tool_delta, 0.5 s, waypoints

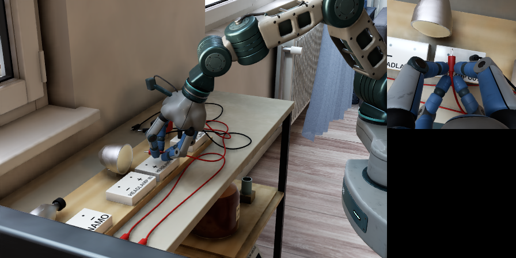R -67 500 1108, -42 90 12, 80 31 52, 14, tips 0 -19 157, 19 0 158, 0 14 155, -12 0 155. Base. Camera 576, 0 37 93, 100 0 0

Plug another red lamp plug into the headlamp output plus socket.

R514495499488482491487t500505498i492500496m500498499r500500500
